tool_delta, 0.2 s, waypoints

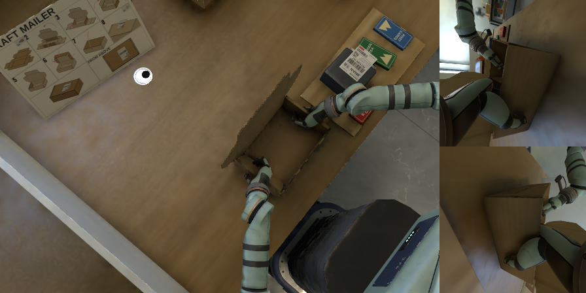R 252 1392 411, -47 74 48, -64 9 -77, 5, tips 9 31 104, 17 48 104, 4 48 104. L 105 1382 228, -39 84 38, -63 5 -77, 32, tips 12 -17 105, 18 -63 105, 3 -61 105. Base. Camera 1422, 0 98 21, 100 0 0

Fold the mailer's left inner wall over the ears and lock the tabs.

R504501505499499499495t504513496i500495498m500498499 L500500503488495508495t501496499i500502500m500501500 B500500500
